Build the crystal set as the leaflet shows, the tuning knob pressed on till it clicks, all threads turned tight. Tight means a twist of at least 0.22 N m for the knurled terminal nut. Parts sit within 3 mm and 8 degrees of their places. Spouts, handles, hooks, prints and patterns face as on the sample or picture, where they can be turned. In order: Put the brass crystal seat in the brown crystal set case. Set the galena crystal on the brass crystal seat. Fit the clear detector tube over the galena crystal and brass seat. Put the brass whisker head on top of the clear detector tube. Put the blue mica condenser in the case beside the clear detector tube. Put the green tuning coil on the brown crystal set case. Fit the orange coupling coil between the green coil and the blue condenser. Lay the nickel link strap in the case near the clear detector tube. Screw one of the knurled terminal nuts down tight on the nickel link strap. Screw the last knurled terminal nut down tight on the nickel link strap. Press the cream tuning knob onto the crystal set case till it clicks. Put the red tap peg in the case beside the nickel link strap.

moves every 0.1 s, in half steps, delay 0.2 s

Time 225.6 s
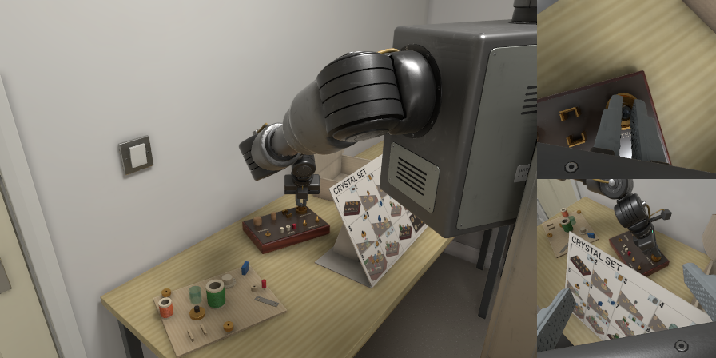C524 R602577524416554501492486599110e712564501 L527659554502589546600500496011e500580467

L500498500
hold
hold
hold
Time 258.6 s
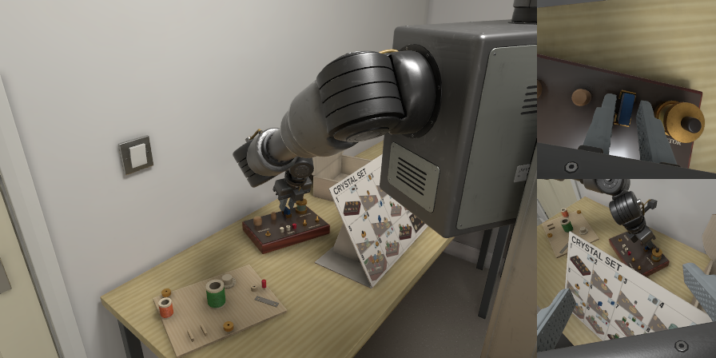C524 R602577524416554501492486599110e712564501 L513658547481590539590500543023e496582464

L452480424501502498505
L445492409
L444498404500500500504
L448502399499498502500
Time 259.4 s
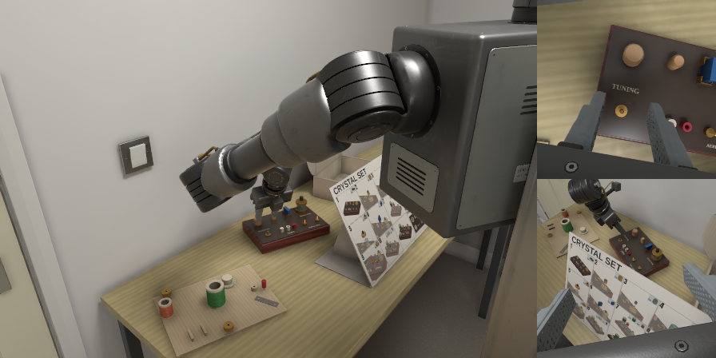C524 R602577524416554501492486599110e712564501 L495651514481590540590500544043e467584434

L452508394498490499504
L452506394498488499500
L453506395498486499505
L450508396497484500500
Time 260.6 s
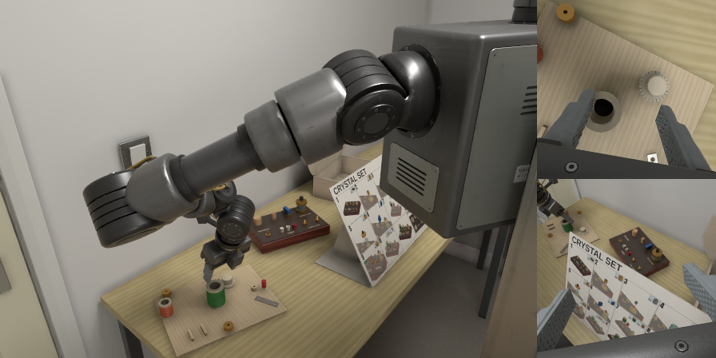C524 R602577524416554501492486599110e712564501 L466655455472591530573500568064e446568386

L496500495500498500500
L500500500
hold
hold
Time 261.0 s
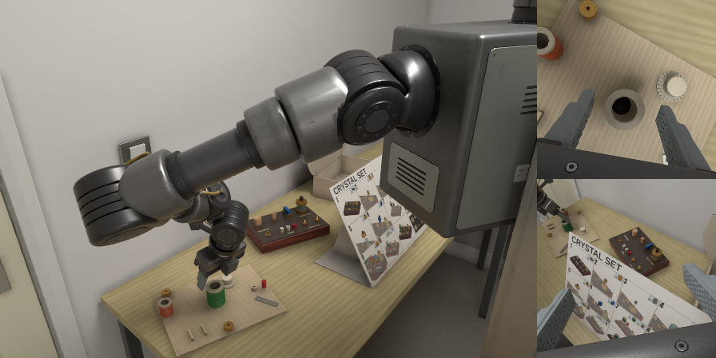C524 R602577524416554501492486599110e712564501 L465656452471591530572500570064e446566385

L500506500
L500512500
L501524498
L501532498
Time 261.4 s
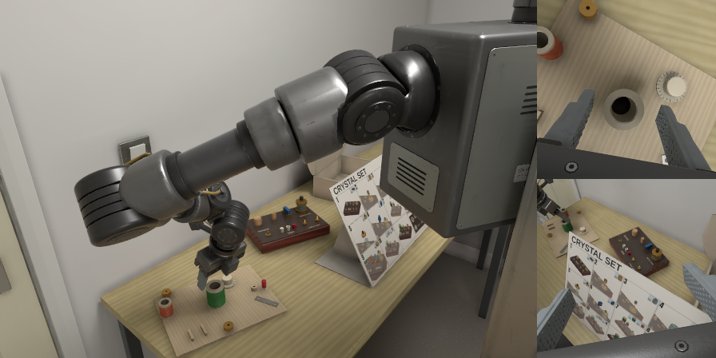C524 R602577524416554501492486599110e712564501 L465657452471591529572500570064e446567385

L501534498
L502528501
L501518498
L500510500
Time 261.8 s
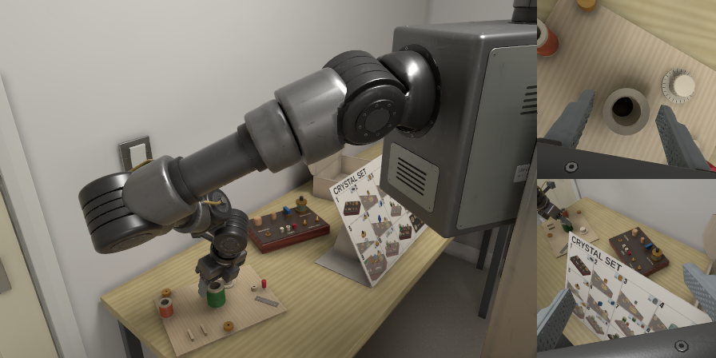C524 R602577524416554501492486599110e712564501 L465662452471591529572500570064e448570385

L500504500
hold
hold
L500500500500500500477
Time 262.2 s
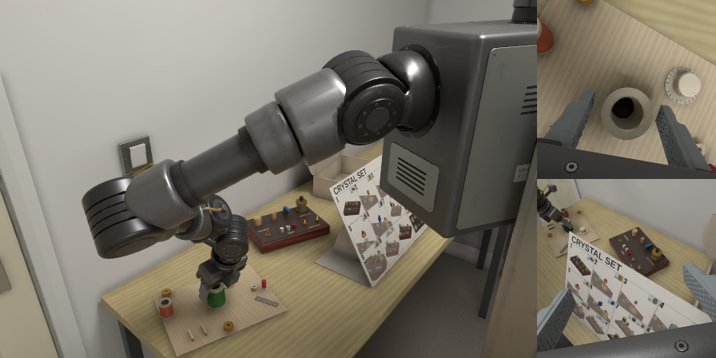C524 R602577524416554501492486599110e712564501 L465665452471591530572500570064e448571384

hold
hold
hold
hold
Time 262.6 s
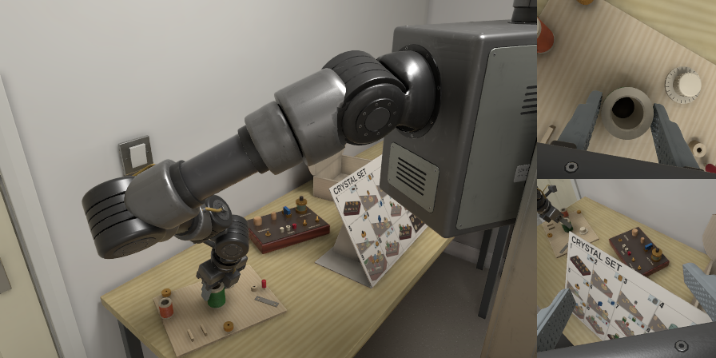C524 R602577524416554501492486599110e712564501 L465665452471591529572500570044e448571384

hold
L500494500
L502486501
L502474504
L504466511500502500500
L507458528500506500500
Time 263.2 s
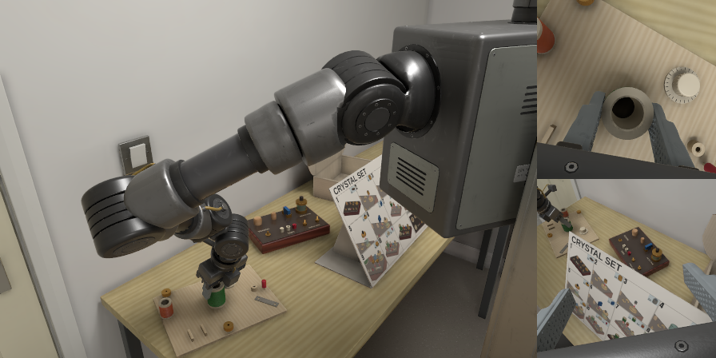C524 R602577524416554501492486599110e712564501 L465663452471591529572500570044e448570385

L513456550500510500500
L521460573500512500500
L526468592500516500500
L528472606500520500500
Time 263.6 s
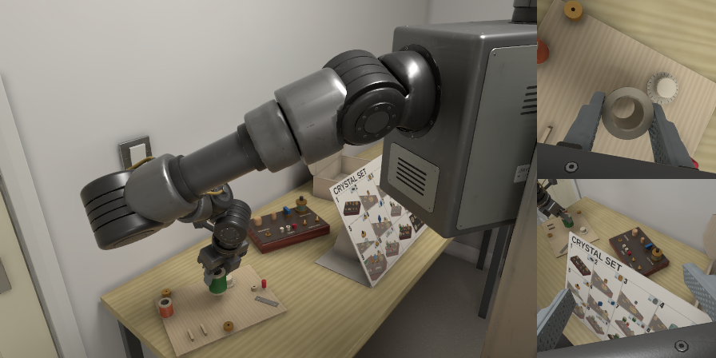C524 R602577524416554501492486599110e712564501 L467655459473591531575500566044e448571392

L530476610500522500500
L532478611500524500500
L532480611502524501500
L532482611502524501500
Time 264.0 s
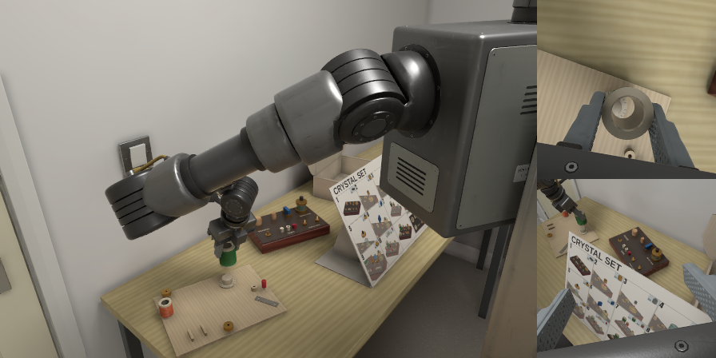C524 R602577524416554501492486599110e712564501 L472650478477591534582500557044e451575405

L533486609500524500500
L535490611500524500500
L535492611500524500500
L535498611502522501500
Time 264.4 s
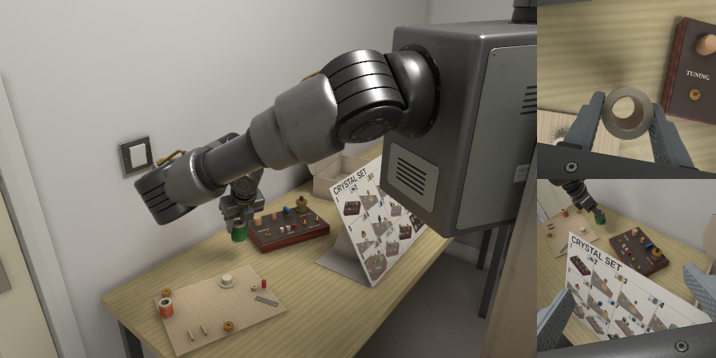C524 R602577524416554501492486599110e712564501 L479647500483591537591500542044e457578422

L536502606502518501500
L532508591502514501500
L527506575500512500500
L516506549500508500500
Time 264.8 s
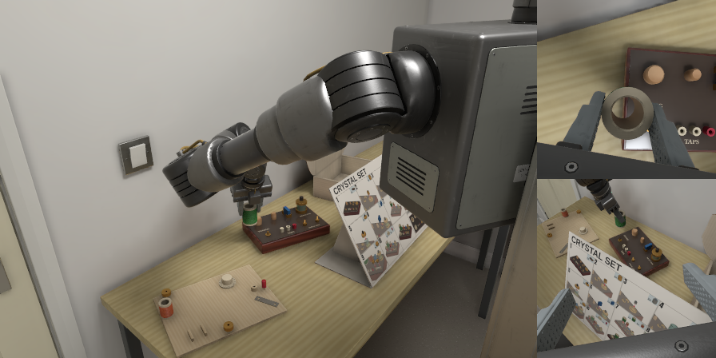C524 R602577524416554501492486599110e712564501 L487647525489591539597500526044e469578443

L509504529
L503502512
L502500504
hold
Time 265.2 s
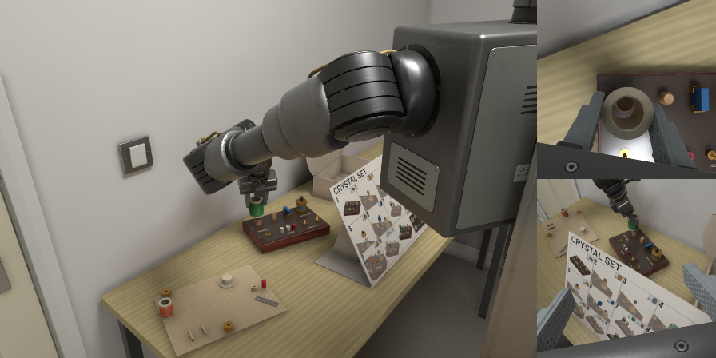C524 R602577524416554501492486599110e712564501 L490648534491591540598500522044e473578449

hold
L500502500
L501508498
L501514498
L500520497
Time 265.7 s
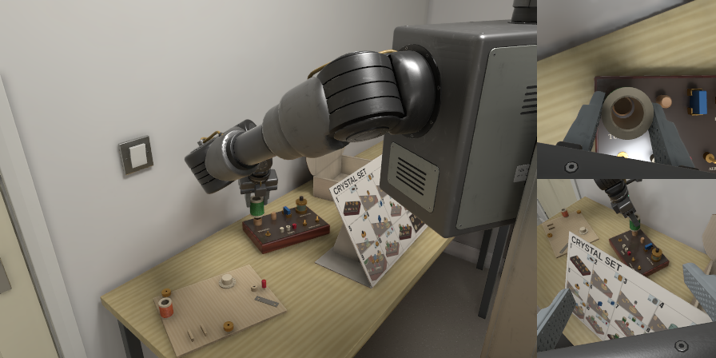C524 R602577524416554501492486599110e712564501 L490649535491591540598500522044e474578449

L498526499
L500528500
L500524500
L500520500
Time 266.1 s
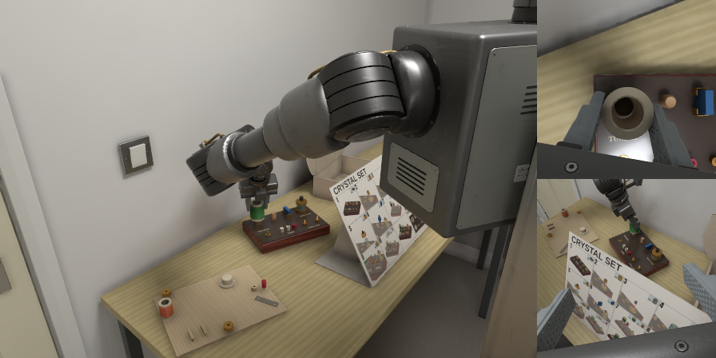C524 R602577524416554501492486599110e712564501 L490653535491591540598500522044e474579449

L501514498
L501508498
hold
hold
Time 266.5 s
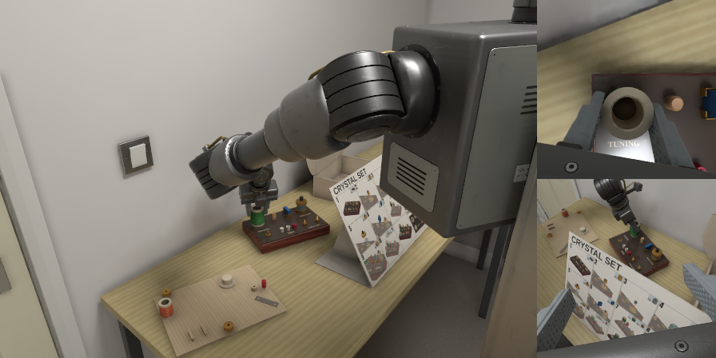C524 R602577524416554501492486599110e712564501 L490657535491591540598500522044e476581449

L500502500500502500513
hold
hold
hold
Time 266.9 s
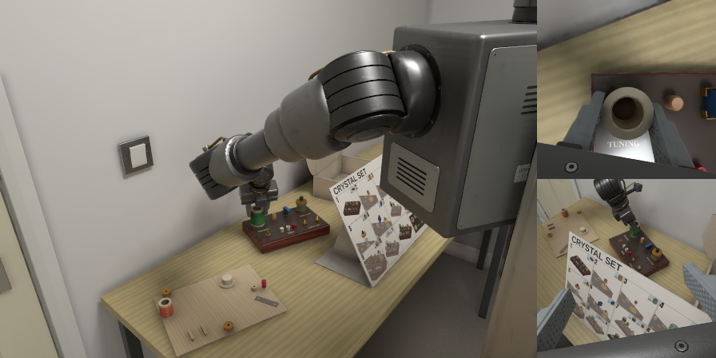C524 R602577524416554501492486599110e712564501 L490657535491591540598500521045e476581449

hold
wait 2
L500492500
L500486500
L498472499
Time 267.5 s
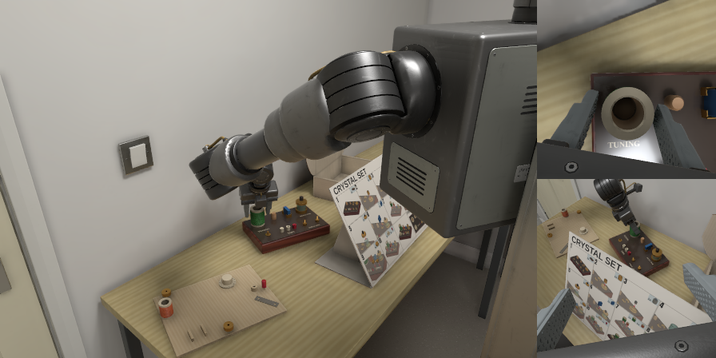C524 R602577524416554501492486599110e712564501 L490657535491591540598500521057e475581449

L498462496500498500500
L491454488500496500500
L484452475500492500500
L470460453502486501500
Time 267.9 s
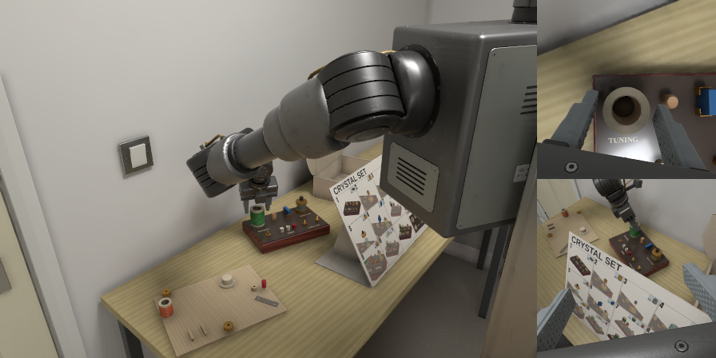C524 R602577524416554501492486599110e712564501 L490652535491591540598500521057e474579449

L457472433502478501497
L446486415503474500500
L440496403503470500500
L438508396502470501500
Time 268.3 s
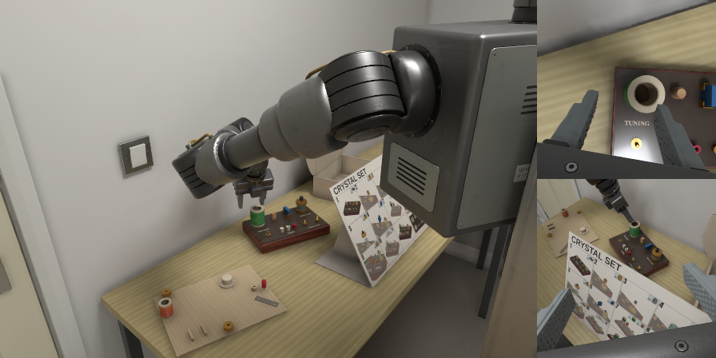C524 R602577524416554501492486599110e712564501 L485644526487591540595500530054e467577442

L441512399500470500500
L440518396500470500500
L442520397500472500500
L442522394500474500500
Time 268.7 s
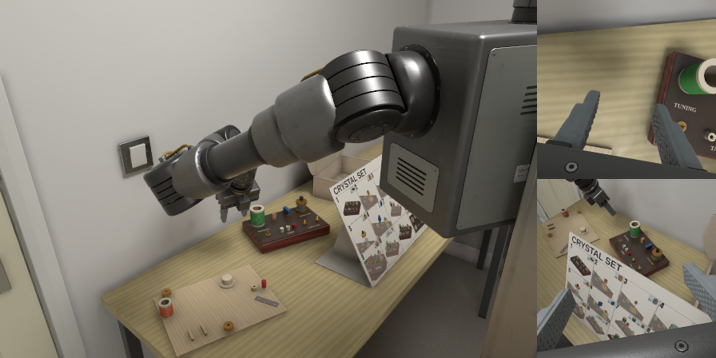C524 R602577524416554501492486599110e712564501 L472645506479590538587500549054e458577425

L440524396500474500500
L442526397500474500500
L444526398500476500497
L444526398500478500500
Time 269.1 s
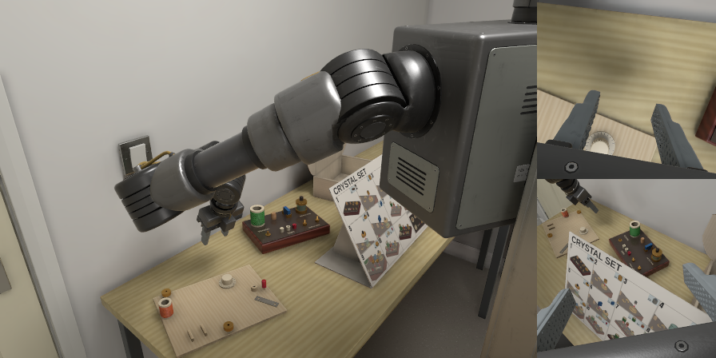C524 R602577524416554501492486599110e712564501 L461649485472590534576500565054e451575407

L441526399500478500500
L440526400498480499500
L440524403498482499500
L449520415500484500500
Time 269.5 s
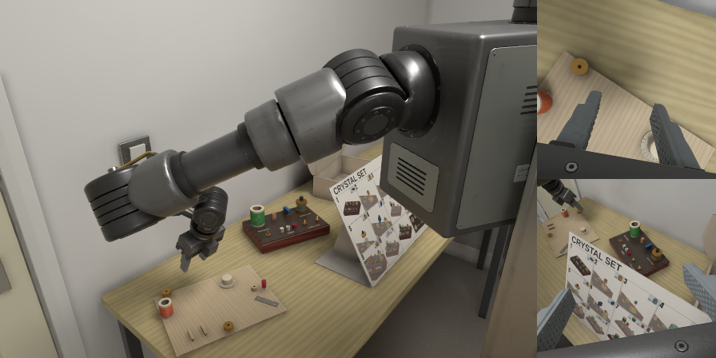C524 R602577524416554501492486599110e712564501 L447655462466590528563499578051e446566387

L457516428500488500500
L470512450500492500500
L480506470
L492504487500498500500
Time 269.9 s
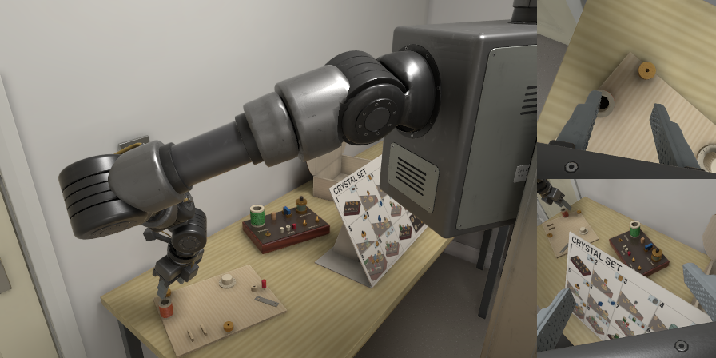C524 R602577524416554501492486599110e712564501 L438659447464590524555499584051e444560380

hold
hold
hold
L502504501
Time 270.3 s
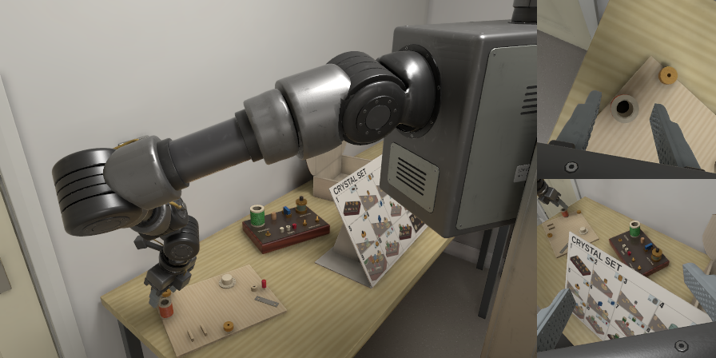C524 R602577524416554501492486599110e712564501 L436660443464590523553500585051e444557377

L502512501
L502522501
L500530500
L502530501
L501526498
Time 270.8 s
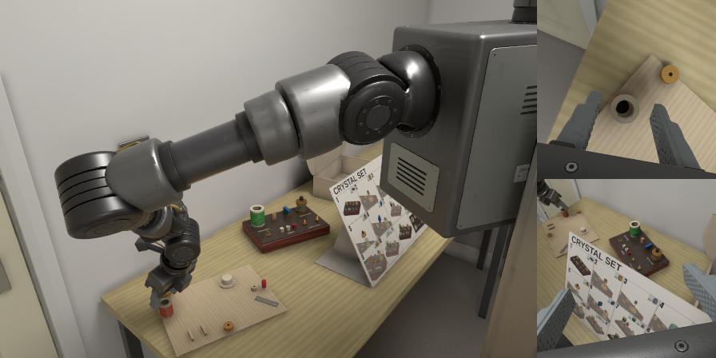C524 R602577524416554501492486599110e712564501 L436663443463590523553500585051e445560378

L501516498
L501510498
hold
hold
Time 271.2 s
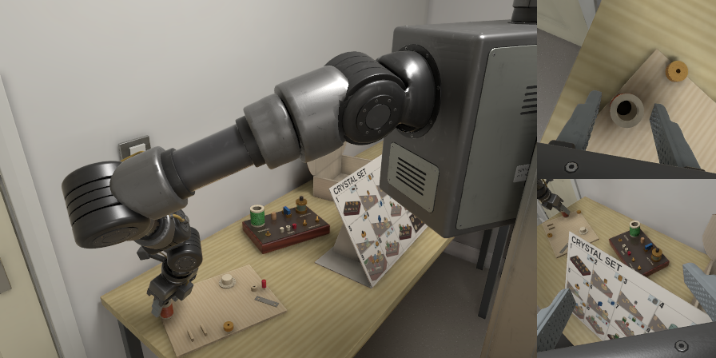C524 R602577524416554501492486599110e712564501 L436667443464590523553500585051e446563378

hold
L500500500500500500476
hold
hold
hold
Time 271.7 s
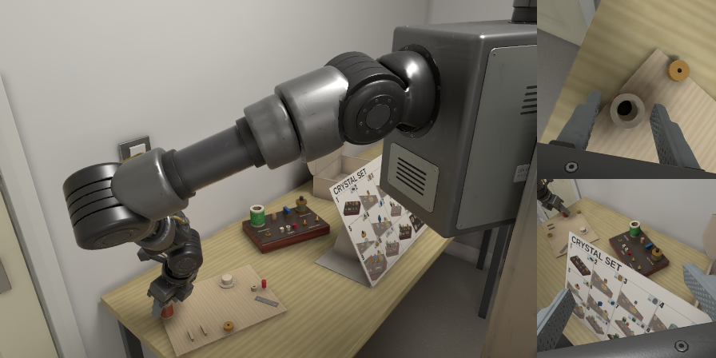C524 R602577524416554501492486599110e712564501 L436668443464590523553500585045e446563379

hold
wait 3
L500494500
L500488500
L502476504
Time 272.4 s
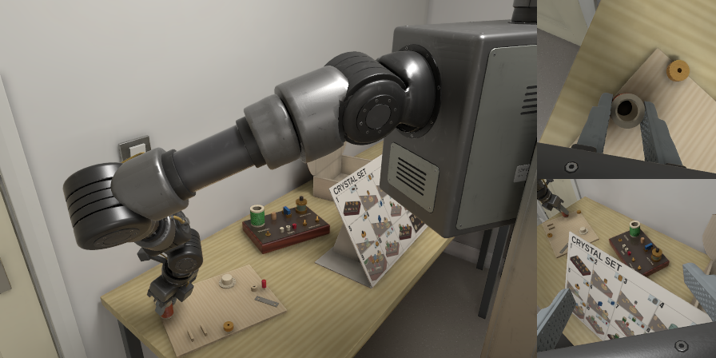C524 R602577524416554501492486599110e712564501 L436668443464590523553500585029e446563379

L506466509500504503500
L515460524500510503500
L524458538502516504500
L537460557504524505500
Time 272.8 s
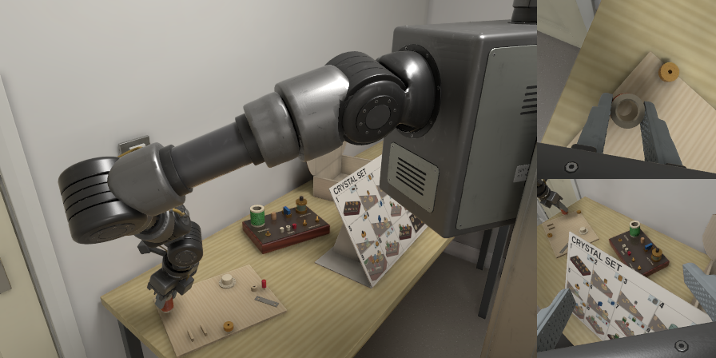C524 R602577524416554501492486599110e712564501 L437662445463590525556500583029e445560378

L546466569504532505500
L554470582506536505500
L556470586506538505500
L559468589506538505500
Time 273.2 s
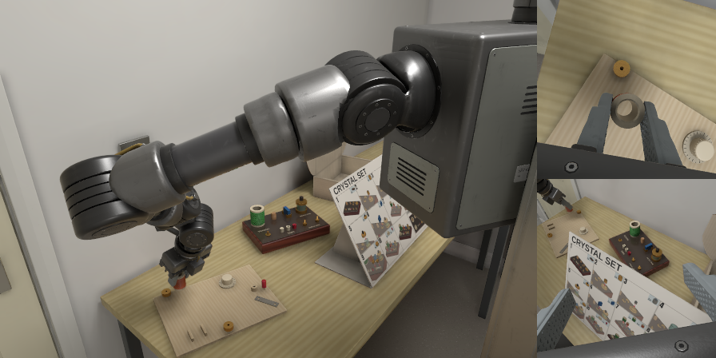C524 R602577524416554501492486599110e712564501 L446654458466588534571500570029e445562382

L557466587506538505500
L558464590508540503500
L558462590508540503500
L556460592508538503500
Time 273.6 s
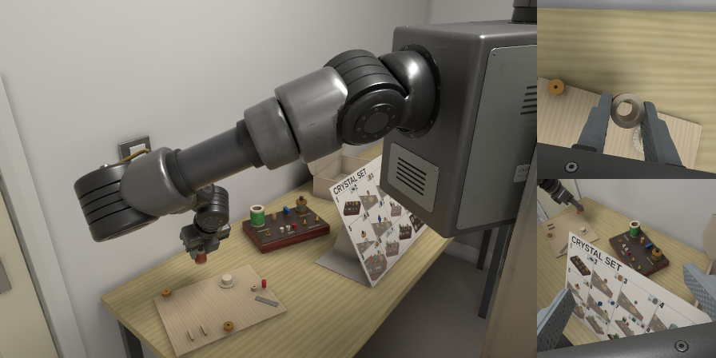C524 R602577524416554501492486599110e712564501 L456649474473585545586500552029e446566387

L556460592508538503500
L556458592506540502500
L556458589507540500500
L555456591506538499500
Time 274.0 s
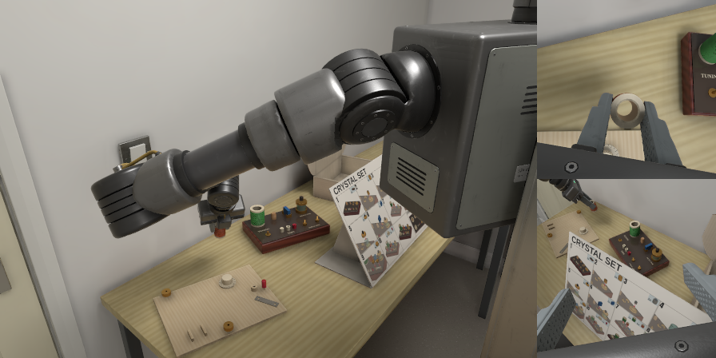C524 R602577524416554501492486599110e712564501 L467641492485582555596500526029e448570397

L556458592504538501500
L556462592502540501500
L556468589500540500500
L557478587497538500500
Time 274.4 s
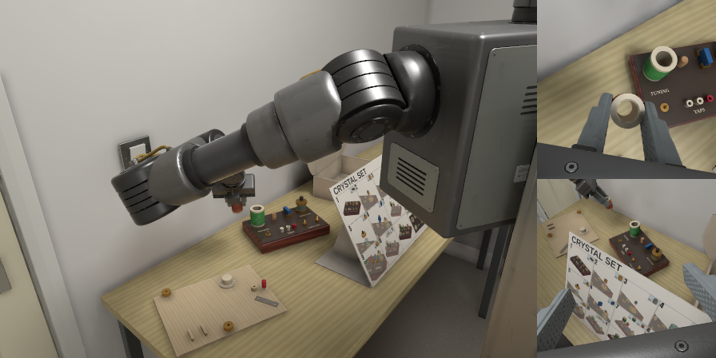C524 R602577524416554501492486599110e712564501 L479632511500580560600500499029e450573411

L560492584494538501500
L557516577492534501500
L553536569489530504500
L551562555485526506500
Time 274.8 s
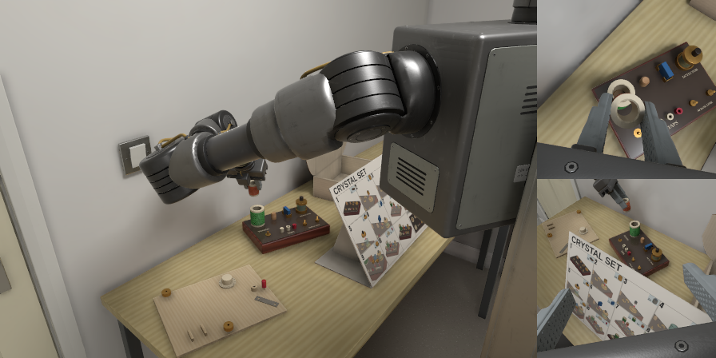C524 R602577524416554501492486599110e712564501 L490629529516582555596500472029e457572430

L545574546485520506500
L536578532487514508500
L524568521490508507500
L517550510492504504500
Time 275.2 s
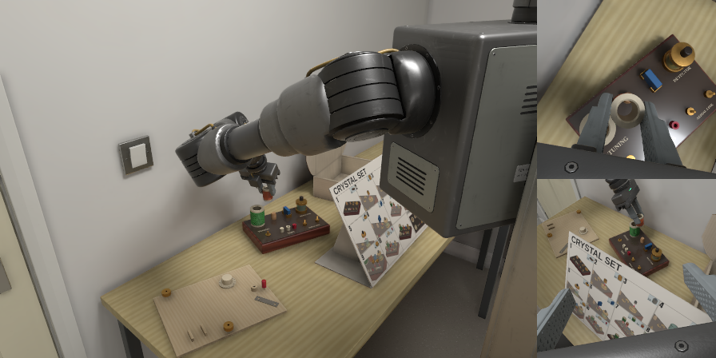C524 R602577524416554501492486599110e712564501 L501644540521588542589500455029e473574452

L509530504496502502500
hold
L500504500
hold
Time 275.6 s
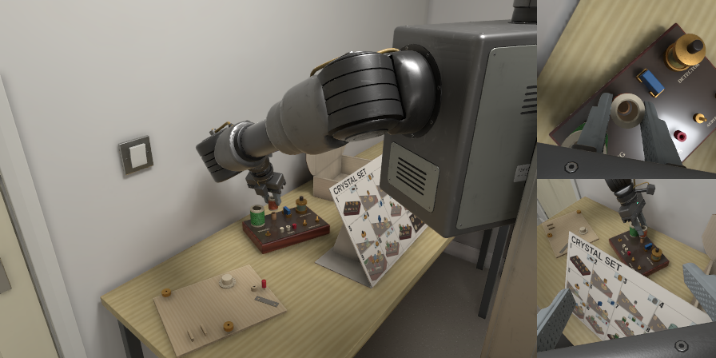C524 R602577524416554501492486599110e712564501 L504651542521590539588500453029e479575456

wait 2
L498502499
L498506499
L500514497
L501520498
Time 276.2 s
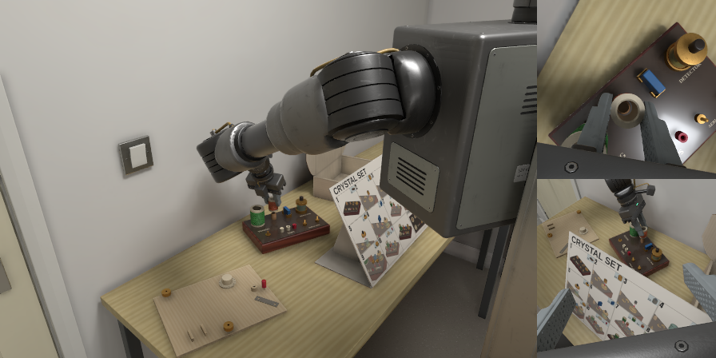C524 R602577524416554501492486599110e712564501 L503652542520590539588500453029e479575456

L501526498
L500528500
L500526500
L500520500
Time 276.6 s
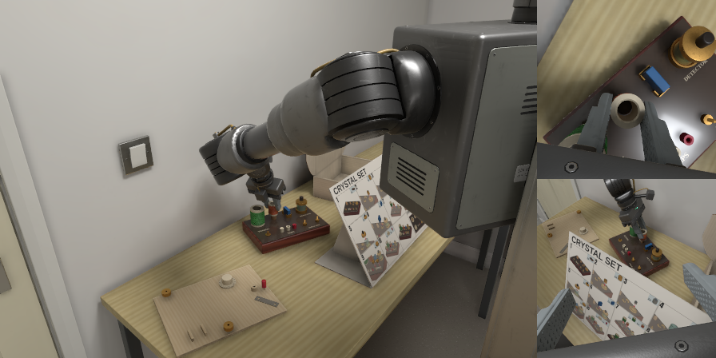C524 R602577524416554501492486599110e712564501 L504657542521590539588500453029e481577457

L500512500
L500508500
hold
hold
